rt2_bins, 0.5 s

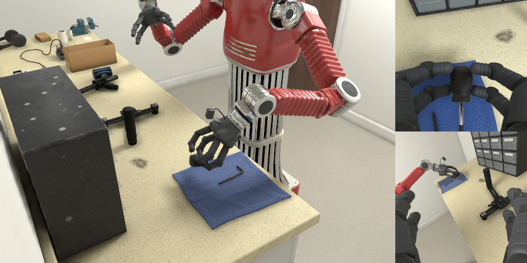R 467 -77 270, 34 91 -26, 85 -41 -33, 126, tips 18 -74 147, 18 74 147, -18 74 147, -18 -74 147. L 621 479 71, 73 -20 -65, -27 -96 0, 20, tips 18 18 130, 18 -18 130, -18 -21 132, -18 21 131. Camera 1020 1176 666, -43 -73 -53, -85 52 -3

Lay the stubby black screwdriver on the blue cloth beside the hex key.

0 128 128 128 128 128 128 0 128 128 128 128 128 128 128 128 128 128 128 128 130 144 97 127 128 162 214 128 128 128 128 128 128 128 130 127 128 126 127
